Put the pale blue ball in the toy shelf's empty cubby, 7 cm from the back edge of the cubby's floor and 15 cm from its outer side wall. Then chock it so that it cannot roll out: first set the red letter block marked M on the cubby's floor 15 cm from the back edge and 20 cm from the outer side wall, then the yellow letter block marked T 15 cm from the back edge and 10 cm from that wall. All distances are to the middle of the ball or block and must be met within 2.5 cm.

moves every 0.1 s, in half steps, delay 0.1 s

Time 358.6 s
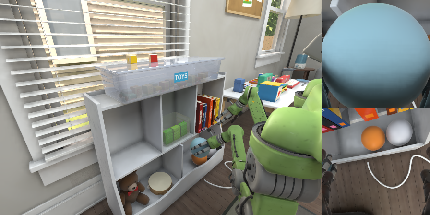C523 R608627486461587531584520551126t518426647i518574647m482574647r482426647e640621408 L559658452437567539567521571122t519569648i518431648m482433648r482566648e578627354

R500450498e500452502 L500450498e500452500
R500454498e500456500 L500454498e500454500
R500454498e500456500 L500454500e500454502
R500454498e500456500 L500456500e500456502
R500454498e500456502 L500454498e500456500
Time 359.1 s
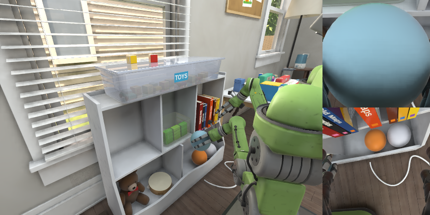C523 R608614486461587531584520551126t518426647i518574647m482574647r482426647e640609408 L559646452437567539567521571122t519569648i518431648m482433648r482566648e578614354

R500456498e500458500 L500456498e500458500
R500454500e500456502 L500454498t499479504i501532505m501532504r501468504e500456500
R500452500e500454502 L500452498e500456502
R500454498e500456500 L500454500i501532505m501532504r501468504e500456502
R500458498e500460500 L500458500i501532505m501532504r501468504e500458502
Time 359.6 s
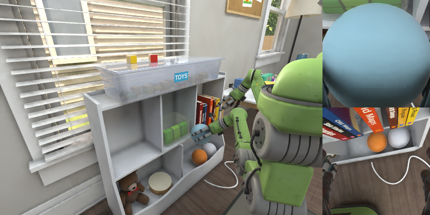C523 R608602486461587531584520551126t518426647i518574647m482574647r482426647e640597408 L559634452437567539567521571122t519569648i518431647m482433648r482566648e578603354

R500458498e500460500 L500460498i501532505m501532504r501469504e500458500
R502454498e500456502 L500456498i501532505m501532504r501469504e500456500
R502454498e500456500 L500456498i501532505m501532504r501469504e500456500
R500454498e500456500 L502454498i501532505m501532504r501469504e500456502
R500456498e500458500 L500456498i501532505m501532504r501469504e500458500
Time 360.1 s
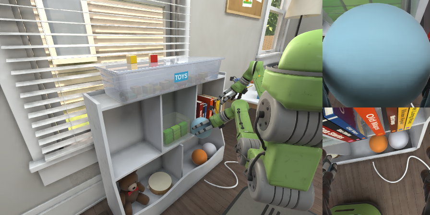C523 R608591486461587531584520551126t518426647i518574647m482574647r482426647e640585408 L559622452437567539567521571122t519569648i518431648m482433648r482566648e578591354

R500458498e500460500 L500456500i501532505m501532504r501469504e500458502
R500456498e500458502 L500456498i501532505m501532504r501469504e500458502
R500456498e500458502 L500456498i501532505m501532504r501469504e500458500
R500456498e500458502 L500456498i501532505m501532504r501469504e500458500
R500456498e500458502 L500456498i501532505m501532504r501469504e500458502
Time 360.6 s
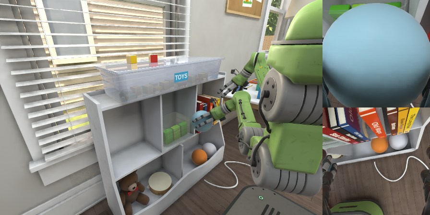C523 R608580486461587531584520551126t518426647i518574647m482574647r482426647e640574408 L559611452437567539567521571122t519569648i518431648m482433648r482566648e578580354

R500458498e500460500 L500458498i501532505m501532504r501469504e500460502
R500458498e500460500 L500458498i501532505m501532504r501469504e500460502
R500458498e500460502 L500458498i501532505m501532504r501469504e500460502
R500458498e500460502 L502458498i501532505m501532504r501469504e500460502
R500460498e500462500 L502460498i501532505m501532504r501469504e500460502
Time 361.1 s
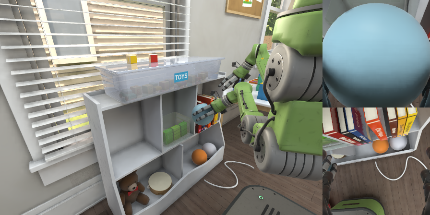C523 R608569486461587531584520551126t518426647i518574647m482574647r482426647e640563408 L559600452437567539567521571122t519569648i518431648m482433648r482566648e578569354

R500458498e500460500 L500460500i501532505m501532504r501469504e500460502
R500458498e500460500 L500460498i501532505m501532504r501469504e500460502
R500458498e500460502 L500458498i501532505m501532504r501469504e500460500
R501460496e500462502 L500458498t499478504i501532505m501532504r501469504e500460500
R502460498e500462500 L500460498i501532505m501532504r501469504e500462502
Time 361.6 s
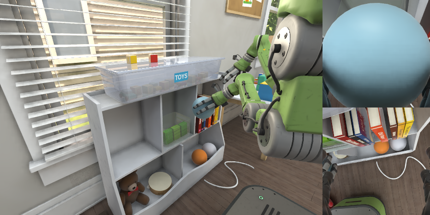C523 R608558486461587531584520551126t518426647i518574647m482574647r482426647e640553408 L559590452437567539567521571122t519569648i518431647m482433648r482566648e578558354

R500462498e500462500 L500462498i501532505m501532504r501469504e500462502
R500464498e500464500 L500464498i501532505m501532504r502469504e500464500
R500470498e500470500 L500470498i501532505m502532504r502469504e500466500
R500478498e500476498 L500478498i502532505m502532504r502469504e500472500
R499484496e500484500 L500484498i502532505m502532504r502469504e500482500
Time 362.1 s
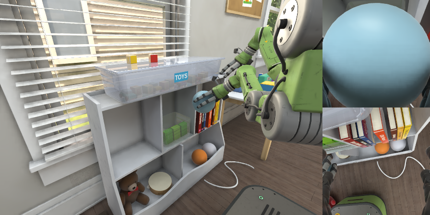C523 R608550487461587531584520551126t518426647i518574647m482574647r482426647e640544408 L559582452437567539567521571122t519569648i518431647m482433648r482566648e578549354

Re500492500 Li502532505m502532504r502469504e500492500
R500496498 Li502532505m502532504r502469504
Li502532505m502532504r502469504
Li502532505m502532504r502469504
Li502532505m502532504r502469504
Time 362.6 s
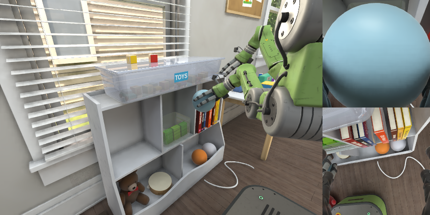C523 R608549486461587531584520551126t518426647i518574647m482574647r482426647e640543407 L559581452437567539567521571122t519569648i518431647m482433648r482566648e578548354

Li502532505m502532504r502469504
L485506484i502532505m502532504r502469504
L461518466499500496500i502532505m502532504r502469504
L438530450499500494500t499478505i502532506m502532505r502469505
L424538439499500494500i502532506m502532505r502469505
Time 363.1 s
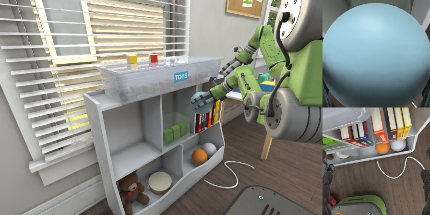C523 R608549486461587531584520551126t518426647i518574647m482574647r482426647e640543407 L552585446439569539567520571122t518569648i518431648m482433648r482566648e574551347

L419542435499500494500i502532505m502532504r502469504
L419542435499500494500i502533505m502532504r502470504
L419542435497498494500i502533505m502532504r502470504
L419544435497498494500i502532505m502532504r502471504
L420544437497498494500i502532505m502532504r502471504
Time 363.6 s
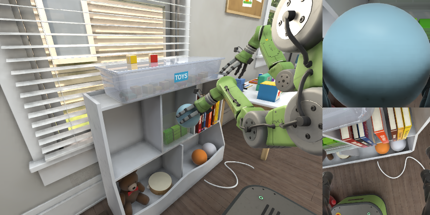C523 R608549486461587531584520551126t518426647i518574647m482574647r482426647e640543407 L530597430443573538568517571122t518569648i518431647m482433648r482566649e567558329

L418544438497498496500i502532505m502532504r502471504
L416542438496498499500i502532505m502532504r502470504
L416544440494496499500i502532505m502532504r502470504
L415544446494494501500i502532505m502532504r502470504
L414546452494494503500i502532505m502532504r502470504
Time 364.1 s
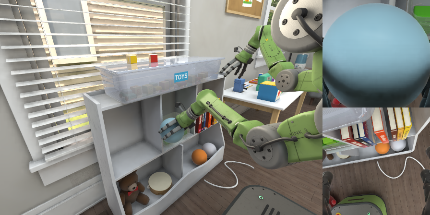C523 R608549486461587531584520551126t518426647i518574647m482574647r482426647e640543407 L509608415444576533567518572122t518569648i518431647m482433648r482566649e566560321

L408546464497494505500i502532505m502532504r502470504
L404546477501494506500i502532505m502532504r502470504
L402546495507494507500i502532505m502532504r502471504
L402544511513496506500i502532505m502532504r502471504
L403540528519498503500i502532505m502532504r502470504
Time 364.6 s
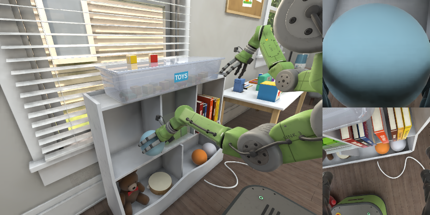C523 R608549486461587531584520551126t518426647i518574647m482574647r482426647e640543407 L481622410440573532563518576122t518569648i518431647m482433648r482566649e561565327

L405538537523500502500i502532505m502532504r502470504
L409532549521500502500i502532505m502532504r502470504
L415528556516500501500i502532505m502532504r502471504
L429522559i502532505m502532504r502471504
L447518554504500501500i502532505m502532504r502470504
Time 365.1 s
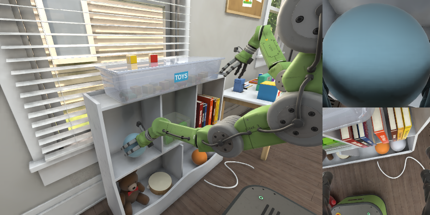C523 R608549486461587531584520551126t518426647i518574647m482574647r482426647e640543407 L457632424439567542562507578122t518569648i518431647m482433648r482566649e544564343

L465516545i502532505m502532504r502470504
L478518534i502532505m502532504r502470504
L486518523i502532505m502532504r502471504
L492516514i502532505m502532504r502471504
L497510507i502532505m502532504r502470504
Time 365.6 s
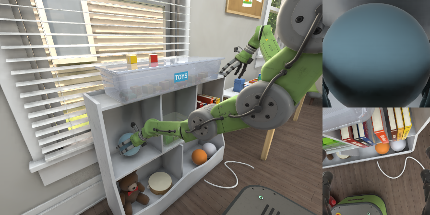C523 R608549486461587531584520551126t518426647i518574647m482574647r482426647e640543407 L451637432439567543562507578122t518569648i518431647m482433648r482566649e535560353

Li502532505m502532504r502470504
Li502532505m502532504r502470504
Li502532505m502532504r502471504
Li502532505m502532504r502471504
Li502532505m502532504r502471504
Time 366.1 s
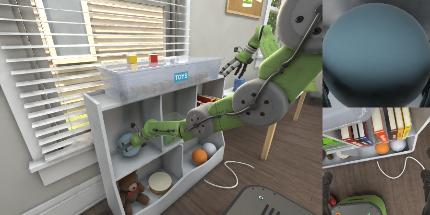C523 R608549486461587531584520551126t518426647i518574647m482574647r482426647e640543407 L451638432439567543562507578122t518569648i518431647m482433648r482566649e534560354

Lt499485504i501521505m501521505r501481504
Lt500497501i500505502m500505502r500496502
Lt500501500i500499500m500499500r500501500
Lt500501500
Lt500501500i500499500m500499500r500501500
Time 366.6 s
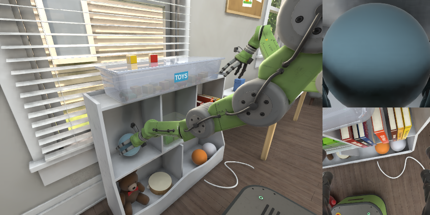C523 R608549486461587531584520551126t518426647i518574647m482574647r482426647e640543407 L451638432439567543562507578126t519572647i518428647m482430648r482569648e534560354

Lt500501500i500499500m500499500r500501500
Lt500506497i500494497m500493497r500507497
Lt500507496i500493496m500491496r500509495
Lr500509495
Lt500502499i500497499m500496498r500505498
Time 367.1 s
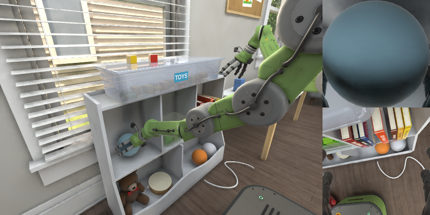C523 R608549486461587531584520551126t518426647i518574647m482574647r482426647e640543407 L451638432439567543562507578126t519579643i518421643m482422644r482578644e534560354

hold
hold
Lr500499500
Li500501500
L504496497t500501499i500499499m500498499r500501499
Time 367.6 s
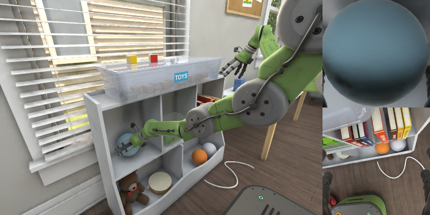C523 R608549486461587531584520551126t518426647i518574647m482574647r482426647e640543407 L451638432439567543562507578126t519580643i518420644m482421644r482579644e534560354

L511488492
L520478484
L529468479t500501500
L536460475
L543450470
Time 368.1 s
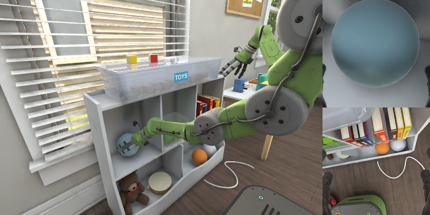C523 R608549486461587531584520551126t518426647i518574647m482574647r482426647e640543407 L457631428439567543562507578126t519581643i518419643m482419643r482580643e542563346

L549446467t500495503i500504502m500505503r500497502
L547448467t500494504i500505503m500506504r500496503
L536458473m500506503r500495503
L518478487t500497502i500504503m500504502r500495503
L506494497t500498500i500505502m500508503r500493503
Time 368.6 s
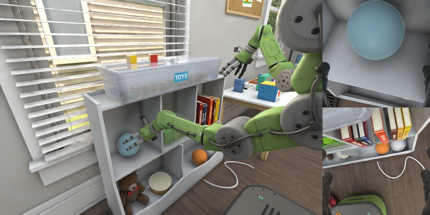C523 R608549486461587531584520551126t518426647i518574647m482574647r482426647e640543407 L467620421439566543562507578126t519575647i518423645m482425646r482576646e553564335

Lt500501499i500501501m500501501r500498501
Lt500500499i500501500m500499499
R502498498 L502498498502500502500t500497500i500503500m500502499r500497499
L503496493510502508500t500491500i500510500m500508499r500491499
L504494491515504518500t500487501i500512500m500512500r500489500
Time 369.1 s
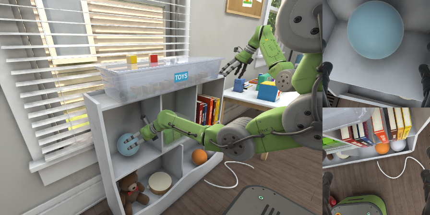C523 R608549486461587531584520551126t518426647i518574647m482574647r482426647e640543407 L467620421438564545563506578125t519571646i518430647m482431647r482569647e554565333

L508490488521504525500t500489500i500511500m500511500r500489500
L510488488524506530500t500492500i500511500m500511500r500488500
L514490485524508530500t500494500i500512500m500511500r500489500
L516488487522510531500t500495500i500512500m500511500r500489500
L520488486519512529500t500494500i500511500m500511500r500489500
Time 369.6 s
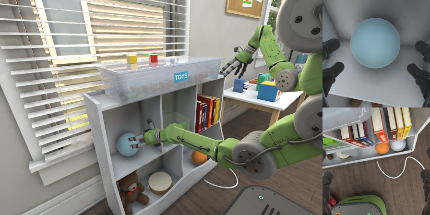C523 R608549486461587531584520551126t518426647i518574647m482574647r482426647e640543407 L470616418428537559566507575092t519556647i518449647m482448647r482552647e562572324

L522488488515512528500t500493500i500512500m500511500r500489500
L520490488508510523500t500492500i500512500m500512500r500488500
L517490493503510516500t500491500i500510500m500510500r500490500
L515492493500508512500t500491500i500505500m500505500r500495500
L515492493500508510500t500491500i500503500m500504500r500497500
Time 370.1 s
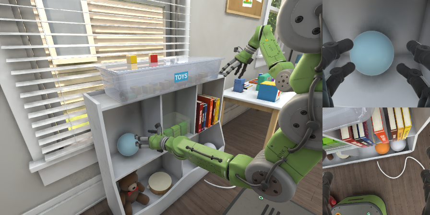C523 R608549486461587531584520551126t518426647i518574647m482574647r482426647e640543407 L475614416429520568571515569065t518544647i518463647m482463647r482537647e567579317

L515490493500506510500t500491500
L515492493500506510500t500498500i500507499m500507499r500493499
L523492494494512511500t500499500i500501500m500501500r500499500
L537492491486518515500t500496499i500504499m500504499r500496499
L547490490478524514500t500497500i500498500m500498500r500502500
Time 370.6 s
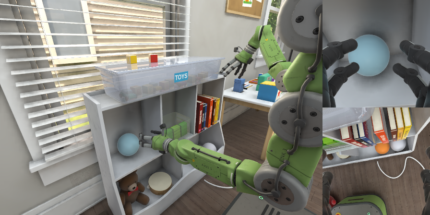C523 R608549486461587531584520551126t518426647i518574647m482574647r482426647e640543407 L481613414435517574575526561054t518537647i518467646m482467646r482533646e571580312

L547490491473526509500i500498500m500498500e524484475
L547486491470526505500e524488477
L549484489468526504500e524492477
L551474491472528501500e523490480
L555456492473528497500e520490484
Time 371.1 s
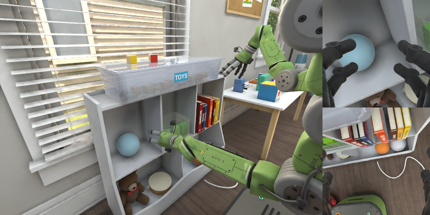C523 R608549486461587531584520551126t518426647i518574647m482574647r482426647e640543407 L493610412450532581584541536054t518535647i518466646m482466646r482534646e576577307

L557436490476526490500e514490487
L557416488479518484500e505490493
L551400489480510479500
L543392490483500475500
L535390490487490472500
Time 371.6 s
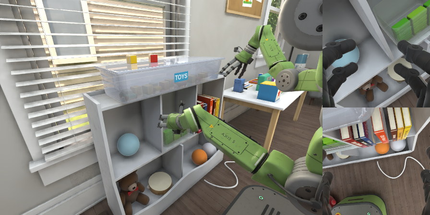C523 R608549486461587531584520551126t518426647i518574647m482574647r482426647e640543407 L509588408469555577593533514054t518535647i518465646m482465646r482534646e578574305

L531386492489484472500
L527386493489480474500
L524384496490480477500
L520384500492484479500
L515384505494486481500
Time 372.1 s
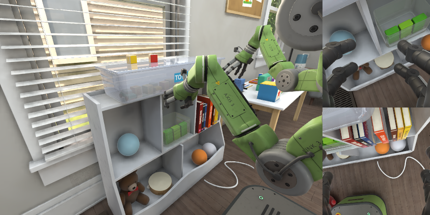C523 R608549486461587531584520551126t518426647i518574647m482574647r482426647e640543407 L515558406469569566595514529054t518535647i518465646m482465646r482534646e567567318

L512382510497490482500
L507384515498494486500
L498388523500498490500
Re500502500 L488392533505504495500e458426558
L479398542510508498500
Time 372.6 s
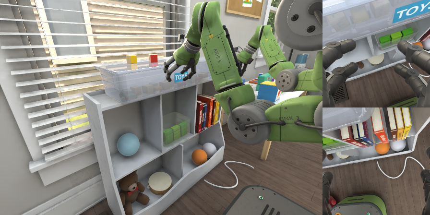C523 R608549486461587531584520551126t518426647i518574647m482574647r482426647e640543407 L515529411474573564594504533054t518535647i518465646m482465646r482534646e555546335

Re500502500 L467410555512508500500e449444564
L459426564510506500500
L451438576510502500500
L446452583510500500500
L443462588511500502500e453472565
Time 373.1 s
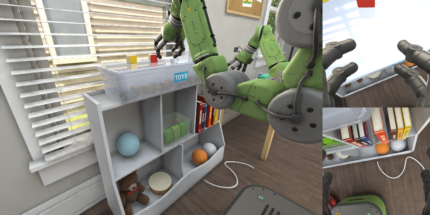C523 R608549486461587531584520551126t518426647i518574647m482574647r482426647e640543407 L504510430478568570595500530054t518535647i518465646m482465646r482534646e542531352

L445472581511498502500e458480560
L455482567509496503500
L469490544
L487496521
hold
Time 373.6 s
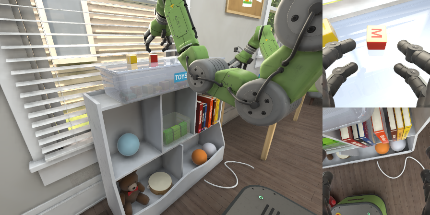C523 R608549486461587531584520551126t518426647i518574647m482574647r482426647e640543408 L494506446477565572595500531054t518535647i518465646m482465646r482534646e535526363

hold
L500500498
hold
L500500500
L496514511
